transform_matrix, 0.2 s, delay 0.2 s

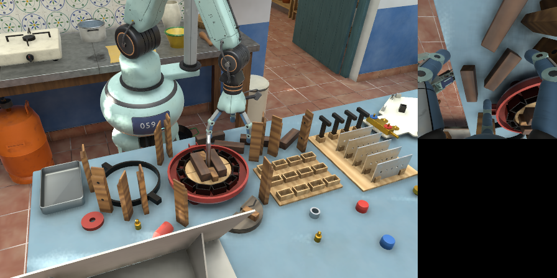R 309 215 58, 0 0 -100, 86 -50 0, 130, tips 0 -73 147, 63 36 147, -63 36 146. Base. Camera 1129 -180 687, -75 29 -59, 36 93 1
matrix: 0.503 0.864 -0.001 0.309 0.864 -0.503 0.001 0.215 0.001 -0.001 -1.000 0.058; gripper: 0.130; thumb: 0.000 -0.073 0.147; index: 0.063 0.036 0.147; middle: -0.063 0.036 0.146
base: 0.000 0.000 0.000

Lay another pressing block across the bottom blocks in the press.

matrix: 0.501 0.865 0.003 0.308 0.865 -0.501 0.004 0.215 0.005 0.001 -1.000 0.053
